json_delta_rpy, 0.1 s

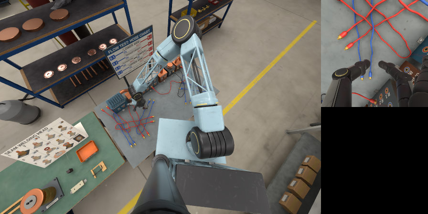R 369 427 117, -1 0 -100, 27 96 0, 21, tips 0 -24 176, 30 125 157, 0 21 178, -30 124 157. Base. Head 5 68. Camera -3 209 1060, 38 4 -92, 10 -100 0

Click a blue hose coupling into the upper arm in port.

{"arm": {"position": {"x": 17.7, "y": -12.4, "z": -3.3}, "rotation": {"roll": 0.0, "pitch": 0.0, "yaw": 5.4}}}
